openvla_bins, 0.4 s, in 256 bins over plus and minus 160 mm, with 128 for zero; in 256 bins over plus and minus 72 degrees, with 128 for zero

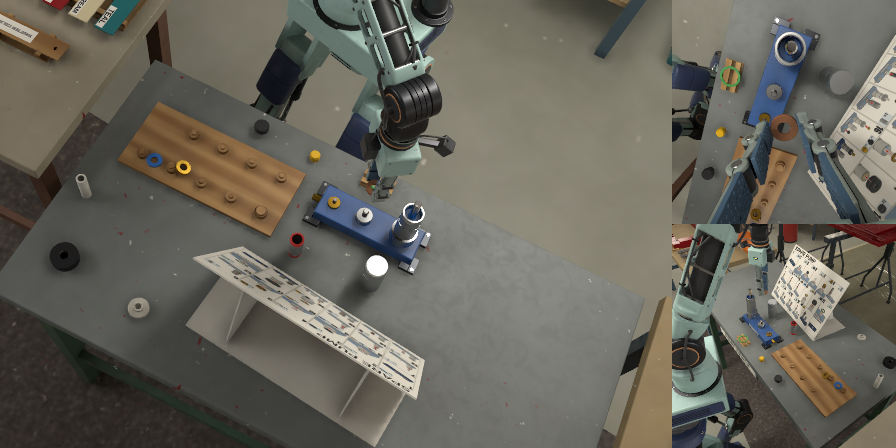R 73 -72 1431, -14 39 91, 17 92 -36, 31. Base. Camera 1495, 12 -40 -91

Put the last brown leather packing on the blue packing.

184 141 131 129 123 118 40 128 128 128
